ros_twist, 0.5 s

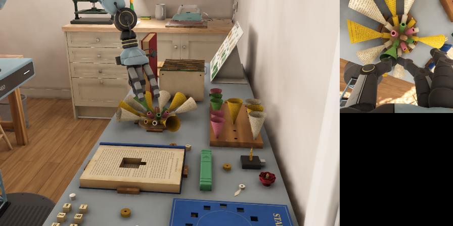R 659 32 936, 18 -20 -96, 46 -85 26, 0, tips 0 -11 176, 30 96 176, 0 9 178, -30 94 176. Base. Camera 831 -1224 1379, -4 92 -38, 100 4 0

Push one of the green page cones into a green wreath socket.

twist: {linear: {x: 0.007, y: -0.002, z: -0.010}, angular: {x: 0.00, y: 0.00, z: 0.00}}
gripper: {position: 0.000}
thumb: {thumb_x: 0.000, thumb_y: 0.000, thumb_z: 0.000}
index: {index_x: 0.000, index_y: 0.000, index_z: 0.000}
middle: {middle_x: 0.000, middle_y: 0.000, middle_z: 0.000}
ring: {ring_x: 0.000, ring_y: 0.000, ring_z: 0.000}
cmd_vel: {linear: {x: 0.000, y: 0.000}, angular: {z: 0.000}}
